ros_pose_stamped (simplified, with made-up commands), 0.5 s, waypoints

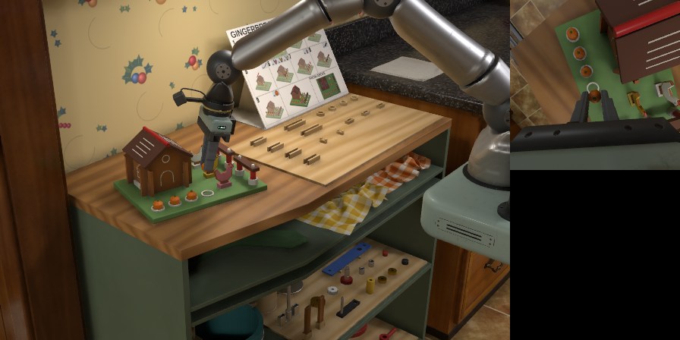R 547 432 91, 10 18 -98, 86 -51 -1, 20. Base. Camera -483 1436 748, 60 -68 -43, -75 -66 -1
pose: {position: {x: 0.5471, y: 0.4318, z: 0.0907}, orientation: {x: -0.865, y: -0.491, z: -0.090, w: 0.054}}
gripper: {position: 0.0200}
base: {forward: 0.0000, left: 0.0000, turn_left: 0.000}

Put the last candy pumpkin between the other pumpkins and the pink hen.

pose: {position: {x: 0.5469, y: 0.4402, z: 0.0455}, orientation: {x: -0.864, y: -0.491, z: -0.094, w: 0.056}}
gripper: {position: 0.0140}
base: {forward: 0.0000, left: 0.0002, turn_left: 0.000}
